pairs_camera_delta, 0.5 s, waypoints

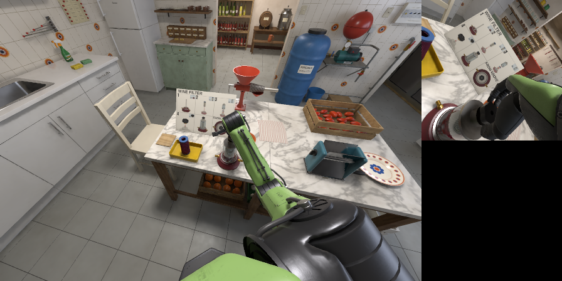R 110 -22 758, 28 61 74, -13 -74 66, 45, tips 14 16 125, 24 76 125, 6 77 125, -10 40 61. Base. Camera 1566, 0 -68 -74

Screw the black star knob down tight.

position x=-1 y=+4 z=+0 rotation rx=+16.5 ry=-6.6 rz=-51.4 grip=-22 thumb thumb_x=+1 thumb_y=+6 thumb_z=+0 index index_x=-1 index_y=-5 index_z=+0 middle middle_x=+0 middle_y=-4 middle_z=+1 ring ring_x=+0 ring_y=+0 ring_z=+5
